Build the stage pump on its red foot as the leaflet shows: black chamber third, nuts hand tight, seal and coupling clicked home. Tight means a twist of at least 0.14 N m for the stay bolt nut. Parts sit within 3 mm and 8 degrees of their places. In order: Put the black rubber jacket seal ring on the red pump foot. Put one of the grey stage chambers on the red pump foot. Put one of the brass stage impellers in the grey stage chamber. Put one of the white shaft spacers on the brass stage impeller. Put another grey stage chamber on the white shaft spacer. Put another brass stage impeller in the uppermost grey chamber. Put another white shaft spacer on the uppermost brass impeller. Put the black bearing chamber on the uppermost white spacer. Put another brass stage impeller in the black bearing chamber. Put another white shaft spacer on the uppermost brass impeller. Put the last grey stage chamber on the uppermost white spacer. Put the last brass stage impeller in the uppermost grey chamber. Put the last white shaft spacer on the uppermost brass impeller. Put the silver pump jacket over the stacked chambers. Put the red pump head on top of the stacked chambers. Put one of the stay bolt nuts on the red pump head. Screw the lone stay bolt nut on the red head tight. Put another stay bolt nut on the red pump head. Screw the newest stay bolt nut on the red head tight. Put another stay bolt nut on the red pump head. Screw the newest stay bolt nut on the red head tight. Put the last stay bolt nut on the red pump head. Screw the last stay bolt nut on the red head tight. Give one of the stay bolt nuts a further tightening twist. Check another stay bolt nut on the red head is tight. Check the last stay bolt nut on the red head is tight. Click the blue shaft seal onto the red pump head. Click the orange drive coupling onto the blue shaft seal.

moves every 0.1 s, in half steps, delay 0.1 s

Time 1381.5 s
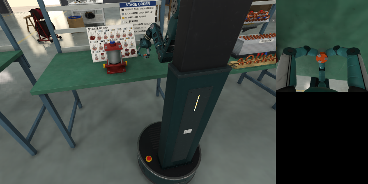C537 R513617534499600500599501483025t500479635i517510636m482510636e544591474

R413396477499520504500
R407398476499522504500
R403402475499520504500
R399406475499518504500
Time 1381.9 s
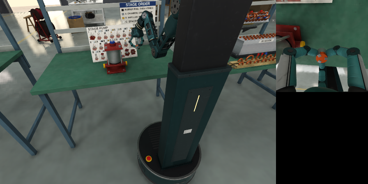C537 R496595530496600501595504471025t500479635i517510636m482510636e533584481

R395410472499516504500
R394414468
R393420463
R396438458501496496500
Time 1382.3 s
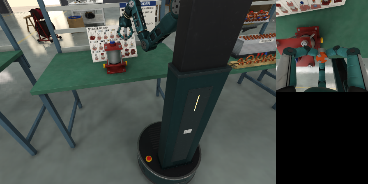C537 R474575524494600501592506460025t500479635i517510636m482510636e516572486

R403458455499492494500
R430486462499490494500
R458504476499492496500
R484510489500496498500
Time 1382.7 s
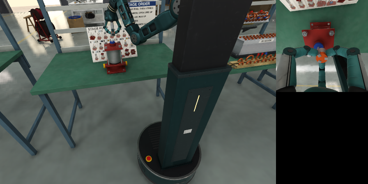C537 R454566516499600500593501465025t500479635i517510636m482510636e501562483

hold
hold
hold
R500504500498506498500
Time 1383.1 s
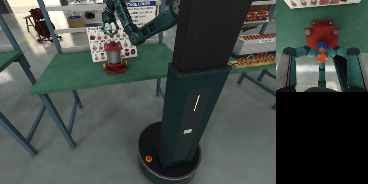C537 R452568515500600500594500466025t500479635i517510636m482510636e499562482

R500508500498510498500
R500512500498508498500
R502516500
R502514500
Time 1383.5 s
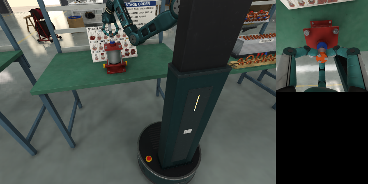C537 R452569515501600499592499462025t500479635i517510636m482510636e499562481

R502512500
hold
hold
hold
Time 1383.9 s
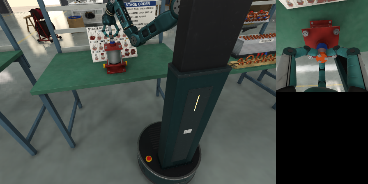C537 R452571514501600499592499461025t500479635i517510636m482510635e500564480

R502506502
R502510502
R502516502
R502524502
R502528502
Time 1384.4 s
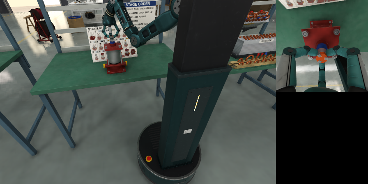C537 R452573514501600499592499461025t500479635i517510636m482510635e500564480

R502528502
R502532502
R502532502
R502526502
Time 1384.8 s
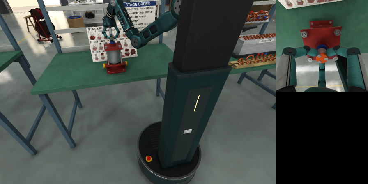C537 R452575514500600500592500461025t500479634i518510635m482510635e501566479

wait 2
R502520502
R500516502
R500508502
R500500502
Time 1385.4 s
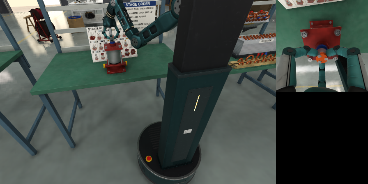C537 R452575514500600500592500461025t500479634i518510635m482510635e501566479

R500496502
R500492502
hold
hold
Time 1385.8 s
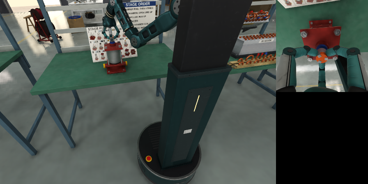C537 R452574514502600499592498461024t500479635i517510636m482510636e501565480

Rt500509495i487493492m513493492
Rt500500499i499500500m501500500
Rt500499500i501500500m499500500
Rt500498500i501501500m499501500
Rt500498500i501501499m499501499
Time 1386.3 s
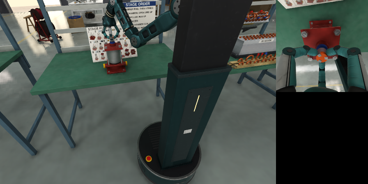C537 R452574515501600499592499461028t500478636i519511637m480511637e501565480

Rt500497500i502501499m499501499
Rt500494500i506504500m495503499
Rt500495501
hold
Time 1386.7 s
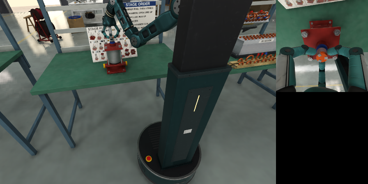C537 R452573515501600499592499461037t500473636i523513636m477513636e501565480

hold
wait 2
R502492498
R502478498502498502500
R500460500503496507500
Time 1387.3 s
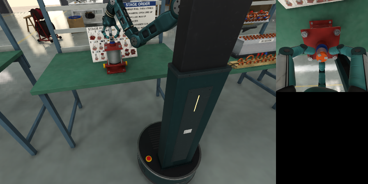C537 R452573515501600499592498461042t500471636i525515636m475515636e501565480

R500442500504494509500
R502438500504494509500
R502450500503494507500
R500470500
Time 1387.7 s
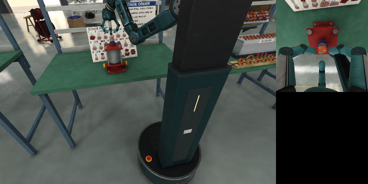C537 R452562515495600502594505465042t500471636i525515636m475515636e499560483

R500486500
R500498498500500500500
hold
hold
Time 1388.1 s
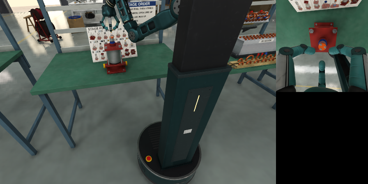C537 R452558515494600502594506466042t500471636i525515636m475515636e498558484

R500500500t500498502i502501502m498501503
Rt500486511i512507511m488507511
Rt500470516i529517517m471517517
Rt500460513i538522513m462522513
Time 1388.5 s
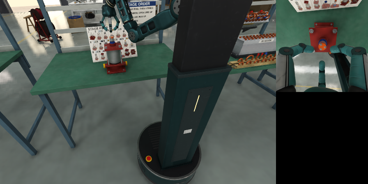C537 R452558514494600503594506466060t500462645i533519645m467519644e498558484

Rt500460504i533519504m467519504
Ri520512499m480511499
hold
hold
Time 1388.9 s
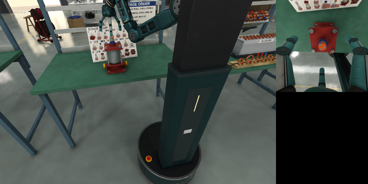C537 R452558514494600503594506466148t500417653i572541653m428541653e498558484

hold
hold
R510502510500502500500t500511500i495497500m505497500
R526508523500506502500t500513500i490494500m510494500
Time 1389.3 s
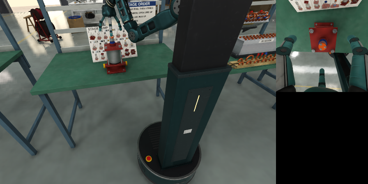C537 R452558515494600503594506466148t500416652i573542653m427542653e498558484

R555524543498512502500t500511500i491495500m509495500
R581538558496518499500t500507500i491495499m509495499
R599546568494524497500t500505500i491495499m509495499
R607548567493526497500t500504500i491495500m509495500
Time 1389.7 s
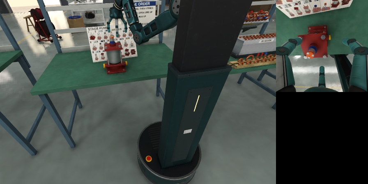C537 R465564524494600501590506457122t500431653i560535653m440535653e506562488

R612548562493530497500t500505500i490494500m511494500
R615548559493530495500t500507500i490494500m511494500
R618546555493532495500t500508500i490494500m510494500
R621542549493532495500t500508500i490494500m510494500
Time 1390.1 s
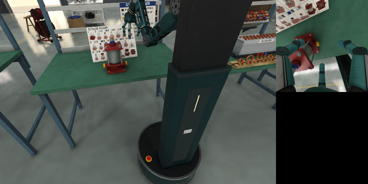C537 R489574537496600497579501438098t500438653i548528653m453527652e521569493

R624540546494534497500t500508500i490494500m510494500
R625540540494534497500t500508500i490494500m510494500
R630540535494536497500t500508500i496497500m504497500
R631538531496536497500t500511500i496498500m504498500
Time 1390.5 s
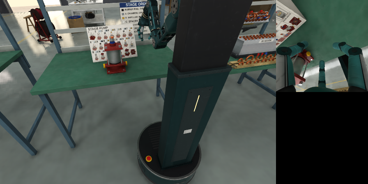C537 R516583545497600492561496421073t500449653i536521653m464521653e537574494

R632536525498536498500t500512500
R631534517498536498500t500507499i488493497m512493497
R632534511498538498500t500501500i499499500m501500500
R635530505500538498500t500501500
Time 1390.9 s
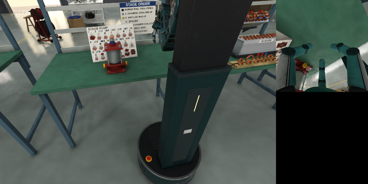C537 R544591550495600491537494407054t500461652i529517651m471517651e552578492

R635528499503538496500
R635526495503536496500
R634524489503536496500
R636522483505536497500
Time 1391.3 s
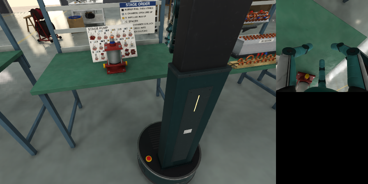C537 R573597549494600494511494401060t500461652i533519653m467519652e565582488

R635520475505536495500
R634518469507536493500
R631514464507534493500
R632512460507534493500
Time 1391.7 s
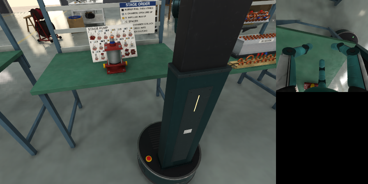C537 R601601543496600499484499401060t500461652i533519653m467519652e576584481

R629512455507534493500
R627510451510534492500
R625506444510534490500
R623504442510534490500
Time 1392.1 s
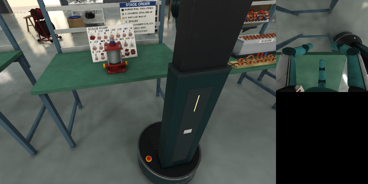C537 R628603533501600506460506408060t500461652i533519653m467519652e585585474

R617502443512532492500
R603502448512528492500
R577502462507520493500
R547500476505514495500
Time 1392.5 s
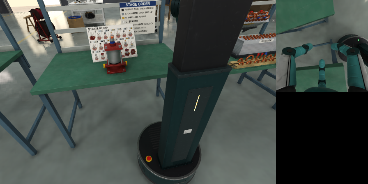C537 R652604521509599512442515420060t500461652i533519653m467519652e592585466

R523498488
hold
R500500500
hold
hold
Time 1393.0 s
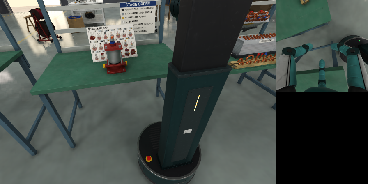C537 R656604519511598514439517423060t500461652i533519653m467519652e594585464

R498494500
R498482500e500484500
R500470500e500470500
R500460500e500460500
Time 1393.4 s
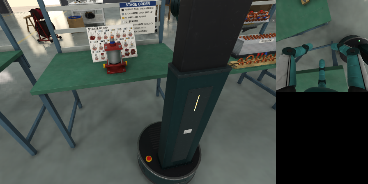C537 R656601519511598514439517423060t500461652i533519653m467519652e594584464

R500452500e502456502
R500448500e504454503
R500454500e502456502
R500458500e500458500
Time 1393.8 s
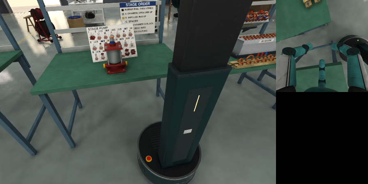C537 R656591519511598514439517423060t500461652i533519653m467519652e595574465

R500458500e500458500
R500458500e500458500
R500458500e500458500
R500460500e498458500
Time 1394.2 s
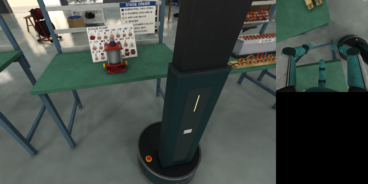C537 R656582519511598514439517423060t500461652i533519653m467519652e595565465

R500456500e500456500
R498456500e500456500
R500456500e500458500
R500460500e498460500
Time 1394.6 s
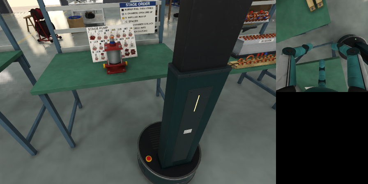C537 R656573519511598514439517423060t500461652i533519653m467519652e595556465

R500460500e500458500
R500458500e500458500
R500460500e498458500
R500462500e498460500
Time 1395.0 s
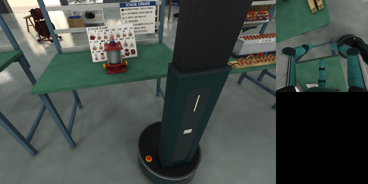C537 R656564519511598514439517423060t500461652i533519653m467519652e595547465

R498470500e494464497
R498482500e496476497
hold
hold
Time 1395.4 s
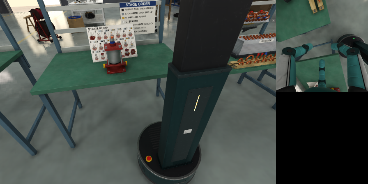C537 R656559519511598514439517423060t500461652i533519653m467519652e594540464

hold
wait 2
R500498500
B500500505
B500500513
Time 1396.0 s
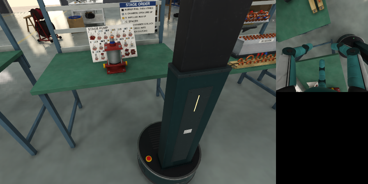C537 R656559519511598514439517423060t500461652i533519653m467519652e594540464

B500500523
B500500532
R498498502 B500500540
B500500547
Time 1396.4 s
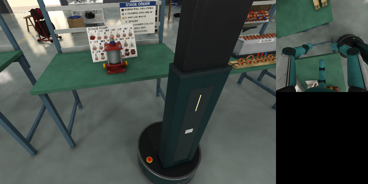C537 R650559525510598514443517419060t500461652i533519653m467519652e591540467

B500500554
R498500500 B500500561
B500500567
B500500572
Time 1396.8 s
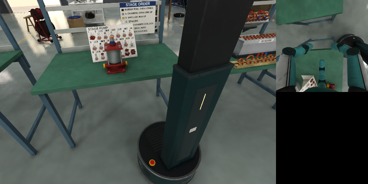C537 R632559538508598516457517412060t500461652i533519653m467519652e583540471

B500500576
R498500502 B500500580
B500500582
B500500584
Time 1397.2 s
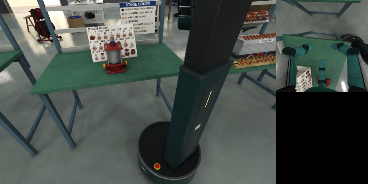C537 R602559551504598517477517404060t500461652i533519653m467519652e570540475

B500500585
B500500585
B500500584
B500500583
